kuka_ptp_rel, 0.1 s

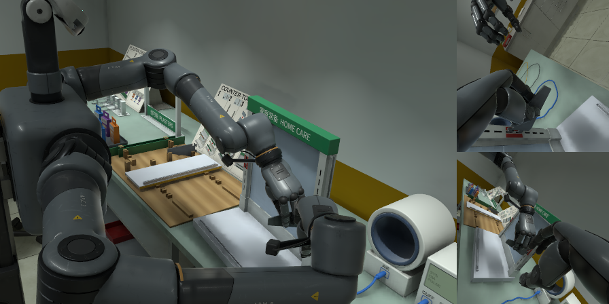R joints -49 83 38 94 -21 69 90, 416 -432 289, 28 41 -87, 48 73 50, 50, tips 17 13 124, 27 80 125, 6 80 125, -16 80 121. L joints 103 18 -91 88 89 -32 -3, 507 -271 205, 27 -7 -96, 8 100 -5, 0, tips 17 -41 123, 24 -54 125, 6 -54 124, -13 -53 121. Torso joints 666. Base. Camera -79 -957 764, 47 78 -41, 87 -50 5

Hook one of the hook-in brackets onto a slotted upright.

R: PTP_REL {A1 -0.03, A2 -0.03, A3 0.06, A4 0.06, A5 -0.04, A6 -0.02, A7 0.04}
R: GRIP(50.3)
L: PTP_REL {A1 -0.10, A2 0.06, A3 0.21, A4 -0.23, A5 0.34, A6 -0.19, A7 -0.54}
